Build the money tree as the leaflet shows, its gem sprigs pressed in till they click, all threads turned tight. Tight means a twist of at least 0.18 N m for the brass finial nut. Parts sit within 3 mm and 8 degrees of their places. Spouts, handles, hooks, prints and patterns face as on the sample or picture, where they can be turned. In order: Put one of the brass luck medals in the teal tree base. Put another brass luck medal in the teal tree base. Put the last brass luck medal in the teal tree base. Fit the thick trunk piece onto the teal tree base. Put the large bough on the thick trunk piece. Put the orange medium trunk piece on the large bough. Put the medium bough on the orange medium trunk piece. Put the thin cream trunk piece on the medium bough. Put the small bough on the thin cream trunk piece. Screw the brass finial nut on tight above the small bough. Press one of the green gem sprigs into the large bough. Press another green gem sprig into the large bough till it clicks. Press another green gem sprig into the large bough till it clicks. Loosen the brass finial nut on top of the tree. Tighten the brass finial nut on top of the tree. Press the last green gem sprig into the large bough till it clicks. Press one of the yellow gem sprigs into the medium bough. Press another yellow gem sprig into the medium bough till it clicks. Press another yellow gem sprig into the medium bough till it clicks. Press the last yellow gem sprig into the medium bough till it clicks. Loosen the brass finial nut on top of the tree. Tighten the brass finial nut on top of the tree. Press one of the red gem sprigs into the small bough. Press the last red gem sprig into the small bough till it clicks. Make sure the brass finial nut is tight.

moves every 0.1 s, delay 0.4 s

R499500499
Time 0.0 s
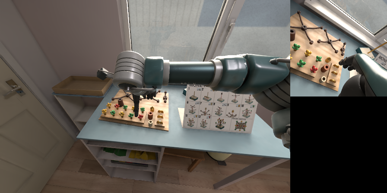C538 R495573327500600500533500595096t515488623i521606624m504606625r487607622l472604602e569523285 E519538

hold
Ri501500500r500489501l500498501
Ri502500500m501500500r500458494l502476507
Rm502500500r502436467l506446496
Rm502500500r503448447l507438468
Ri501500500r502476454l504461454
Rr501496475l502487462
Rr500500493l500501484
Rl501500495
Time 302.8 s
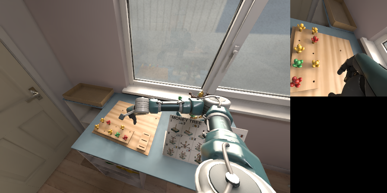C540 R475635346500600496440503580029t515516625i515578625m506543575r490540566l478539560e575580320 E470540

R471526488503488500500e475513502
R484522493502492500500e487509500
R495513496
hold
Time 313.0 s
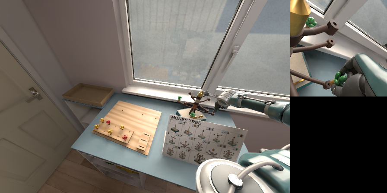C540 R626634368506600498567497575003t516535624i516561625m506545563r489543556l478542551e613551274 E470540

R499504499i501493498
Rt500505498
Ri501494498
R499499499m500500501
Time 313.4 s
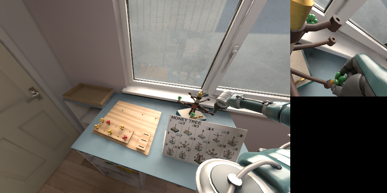C540 R627636368507600498567497575003t516535624i516560625m506545562r489543556l478542551e613552275 E470540

Rt500507498i501492497
Rt500504499i500496499
Rt500500501i500500501m500500499
Rt500499500i500501500
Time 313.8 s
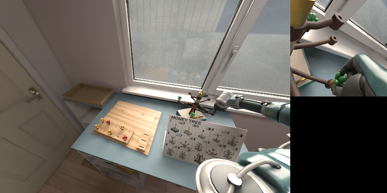C540 R627638368507600498567497575003t516534624i516560625m506545562r489543556l478542551e613552275 E470540

Rt500498500i500501500
Rt500498499i500502499
Rt500497500i500503500
Rt500491500i500508500m500499505r500500503l501499503
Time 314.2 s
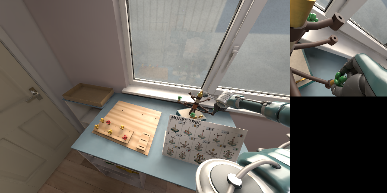C540 R627638368507600498567497575005t516534624i515561626m506545562r489543556l478542551e613552275 E470540

Rm500499506r500499504
Rt500493500i500506500m500499506r501497505l501498506
Rr500498506l500499503
Rm500498506r500500504l500500503
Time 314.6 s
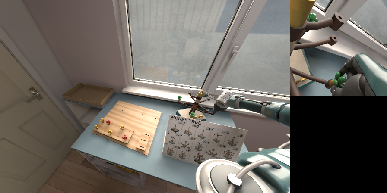C540 R627638368507600498567497575008t516531624i516564625m506545562r489543556l478542551e612552275 E470540

Rm500499506r500501503l500500502
R499499499m500499507r500500502
R498499499m500501506
R498497500m500502505l501500501
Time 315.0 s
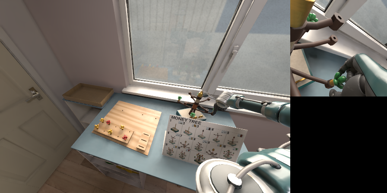C540 R627637368507600498567497575019t516523624i515571625m506543568r490540563l478540556e613552276 E470540

R498493500500500501500m499503504r500500501l501500501
R498489500501500503500m499503503
R498484499501500503500m500501501
R498484499501500503500i499500500m500500498
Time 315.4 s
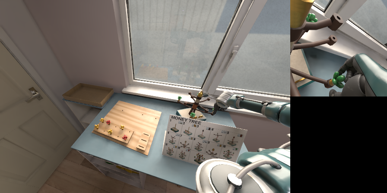C540 R627637368507600498567497574019t515523624i516571625m506542574r490540565l478540558e613552275 E470540

R499487499501500503500
R499492499501500502500
R499496499m500499498
hold
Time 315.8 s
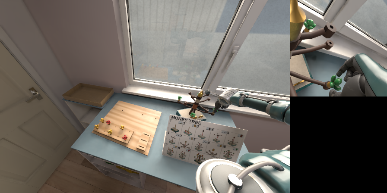C540 R626632368503600499567499575020t515523624i516571625m506545578r490540566l479539559e613551273 E470540

hold
R499501499500496500500t499501500i500498500
R500503498500493500500t499507500i500493500
R500504498500493500500t499503500i500496500
R499504499500494500500t501511498i501489498m500500499r500500499
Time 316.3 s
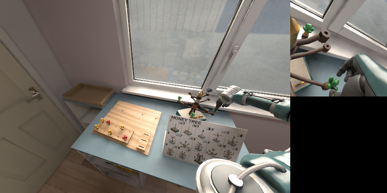C540 R626629368500600500567500575020t515523624i515571625m506544575r490540566l479539559e614550271 E470540

R498505499t500500501i500499500m500501500r500499500
R498506499t500502501i500497501r500500501
R499505499t500500501i500499501m500500501r500500501
R499505499t500504500i500502500
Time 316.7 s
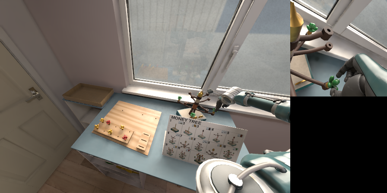C540 R626630368500600500561500580013t515527624i515567625m506543574r490540566l479539559e614550271 E470540

R499507498t501507498i501494498m500500499r500500499
R498509498t501508498i501492498m500500497r500500498l500500499
R499509499t501510498i501489498r500500497l500500498
R499510499t501511497i501488497m500500497r500500497
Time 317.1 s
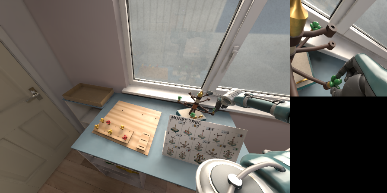C540 R626632368500600500558500581010t515529625i515564626m506544574r490540566l479539559e614550271 E470540

Rt502512497i502488497l500500498
Rt502513496i502487496m500500498r500501498
Rt502514496i502486496m500500498r500501498l500500498
Rt502516496i502485496
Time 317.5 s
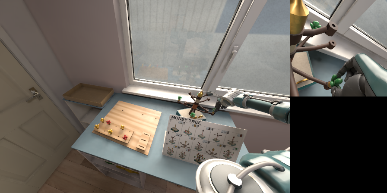C540 R627633369501600501558499581009t514530624i515564625m506544572r490540565l479540558e614550273 E470540

R498509498t502517495i502484495m500500498
R498511498t503518495i503483495r500500499l501501499
R498513499t503519494i503482494
R498514499
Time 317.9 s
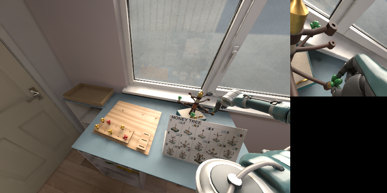C540 R627634369501600501558499581008t514530624i515563625m506544570r490541562l478540556e614550273 E470540

R498516499t503521493i503480493m500500498r500501498l500500499
R498516499t503522493
Rt503523492i504478492l500500499
Rt503524491m500500499
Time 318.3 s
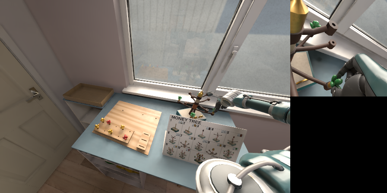C540 R627634370501600501559499581008t514530624i515563625m506544568r490541561l479540555e614550274 E470540

Rt503526491i504477491m500500499r500500499l500501499
Rt502520494i503482494
R497511498t501507499i501494499l501500500
R497507498t500499500i500501500m500500501r500500501l500499501
